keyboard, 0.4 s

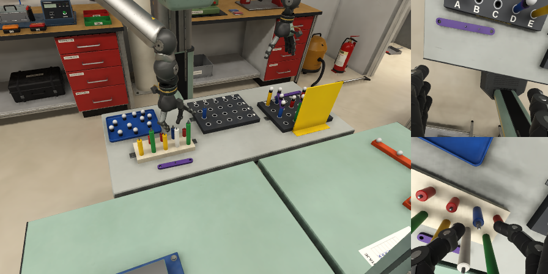R -99 599 766, 5 100 5, 62 -7 78, 38, tips 0 -29 145, 23 98 133, 0 27 146, -23 98 133. L 377 487 1209, 0 100 0, -87 0 -50, 126, tips 0 76 145, 23 -74 147, 0 -74 147, -23 -74 147. Base. Camera 1540, 3 65 76, 100 -4 0

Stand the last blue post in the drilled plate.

R> d1 f17 x8 thumb 0 6 0 middle 0 -4 0
